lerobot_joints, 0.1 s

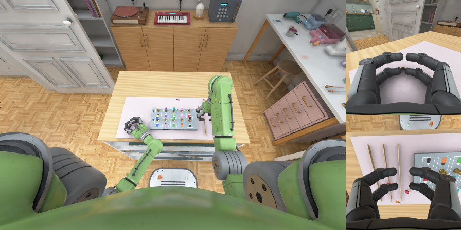R joints -2 -28 80 60 112 157 24, 435 -186 111, -8 0 -100, 0 100 0, 23, tips 19 -20 131, 18 19 130, -18 20 130, -18 -20 130. L joints -26 -31 24 82 70 87 -12, 438 287 34, 66 74 -16, 75 -66 0, 4, tips 18 12 129, 18 -8 129, -18 -11 130, -18 11 130. Torso joints 739. Base. Camera 97 1 748, 48 1 -87, 2 -100 0
{"right_j1.pos": -1.8, "right_j2.pos": -27.9, "right_j3.pos": 80.2, "right_j4.pos": 59.6, "right_j5.pos": 112.1, "right_j6.pos": 157.2, "right_j7.pos": 23.8, "right_grip.pos": 18, "right_thumb_x.pos": 18.6, "right_thumb_y.pos": -19.8, "right_thumb_z.pos": 130.5, "right_index_x.pos": 18.4, "right_index_y.pos": 19.4, "right_index_z.pos": 130.3, "right_middle_x.pos": -18.4, "right_middle_y.pos": 20.0, "right_middle_z.pos": 130.3, "right_ring_x.pos": -18.4, "right_ring_y.pos": -19.5, "right_ring_z.pos": 130.3, "left_j1.pos": -26.5, "left_j2.pos": -30.7, "left_j3.pos": 23.9, "left_j4.pos": 81.5, "left_j5.pos": 69.8, "left_j6.pos": 86.9, "left_j7.pos": -12.0, "left_grip.pos": 3, "left_thumb_x.pos": 18.4, "left_thumb_y.pos": 11.9, "left_thumb_z.pos": 129.2, "left_index_x.pos": 18.4, "left_index_y.pos": -8.1, "left_index_z.pos": 129.0, "left_middle_x.pos": -18.4, "left_middle_y.pos": -11.5, "left_middle_z.pos": 130.5, "left_ring_x.pos": -18.4, "left_ring_y.pos": 11.3, "left_ring_z.pos": 130.4, "t1.pos": 739.3, "forward.pos": 0.0, "left.pos": 0.0, "turn_left.pos": 0.0}

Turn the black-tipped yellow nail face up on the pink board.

{"right_j1.pos": -1.8, "right_j2.pos": -27.9, "right_j3.pos": 80.2, "right_j4.pos": 59.6, "right_j5.pos": 112.1, "right_j6.pos": 157.2, "right_j7.pos": 23.8, "right_grip.pos": 18, "right_thumb_x.pos": 18.6, "right_thumb_y.pos": -20.5, "right_thumb_z.pos": 130.0, "right_index_x.pos": 18.4, "right_index_y.pos": 19.3, "right_index_z.pos": 130.3, "right_middle_x.pos": -18.4, "right_middle_y.pos": 20.2, "right_middle_z.pos": 130.4, "right_ring_x.pos": -18.4, "right_ring_y.pos": -19.4, "right_ring_z.pos": 130.3, "left_j1.pos": -26.8, "left_j2.pos": -31.1, "left_j3.pos": 24.3, "left_j4.pos": 82.1, "left_j5.pos": 70.5, "left_j6.pos": 87.1, "left_j7.pos": -12.7, "left_grip.pos": 3, "left_thumb_x.pos": 18.4, "left_thumb_y.pos": 11.9, "left_thumb_z.pos": 129.2, "left_index_x.pos": 18.4, "left_index_y.pos": -8.6, "left_index_z.pos": 128.5, "left_middle_x.pos": -18.4, "left_middle_y.pos": -8.5, "left_middle_z.pos": 128.8, "left_ring_x.pos": -18.4, "left_ring_y.pos": 8.3, "left_ring_z.pos": 128.7, "t1.pos": 739.3, "forward.pos": -0.1, "left.pos": 0.0, "turn_left.pos": 0.0}
